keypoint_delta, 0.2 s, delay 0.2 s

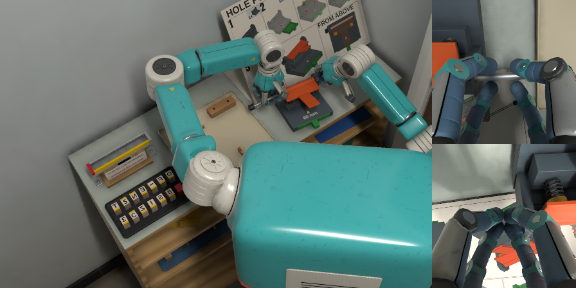R 203 1341 1124, -31 82 48, -86 -46 23, 5, tips 0 -9 123, 9 0 123, 0 9 123, -9 0 123. L 40 1340 1053, 0 100 0, -36 0 -93, 22, tips 0 18 122, 18 0 123, 0 -18 122, -18 0 123. Base. Camera 1415, -7 83 56, 100 9 0

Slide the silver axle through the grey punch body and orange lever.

R499500500497497501505501499t500500500i501500499m500500500r500500500 L460482483537500526527494503t500493501i492500500m500507501r507500500 B500500500
